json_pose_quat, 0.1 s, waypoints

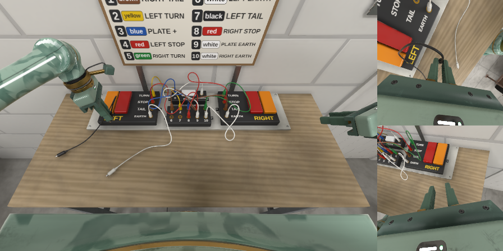R 386 -402 210, 56 24 -79, 41 -91 1, 26. L 440 269 147, -13 -22 -97, -94 -27 19, 11. Base. Head 0 57. Camera 107 0 605, 54 0 -84, 0 -100 0
{"right": {"position": [0.386, -0.402, 0.210], "rotation": [0.062, -0.925, -0.201, -0.317], "gripper": 0.026}, "left": {"position": [0.440, 0.269, 0.147], "rotation": [0.130, 0.796, -0.591, 0.012], "gripper": 0.011}, "base": [0.000, 0.000, 0.000], "head": [0.002, 1.000]}

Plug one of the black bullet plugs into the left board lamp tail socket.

{"right": {"position": [0.385, -0.402, 0.210]}, "left": {"position": [0.489, 0.249, 0.144], "rotation": [0.163, 0.747, -0.637, 0.098], "gripper": 0.000}, "head": [-0.005, 0.999]}
